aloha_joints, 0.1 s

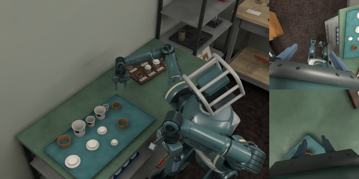R joints 60 116 -77 97 -79 74 -100, 217 -629 73, 0 0 -100, -99 16 0, 50. L joints 156 31 -121 85 -37 105 -134, 377 176 428, 0 0 -100, 0 -100 0, 110. Torso joints 370. Base. Camera 820 736 1422, -34 -66 -67, -90 44 2
[2.728, 0.537, -2.109, 1.491, -0.651, 1.831, -2.339, 1.00, 1.039, 2.025, -1.343, 1.696, -1.377, 1.293, -1.742, 0.45, 0.370, 0.000, 0.000, 0.000]

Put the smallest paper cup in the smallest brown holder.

[2.728, 0.537, -2.109, 1.491, -0.651, 1.831, -2.339, 1.00, 1.008, 1.914, -1.246, 1.718, -1.423, 1.341, -1.588, 0.45, 0.370, 0.000, 0.000, 0.000]
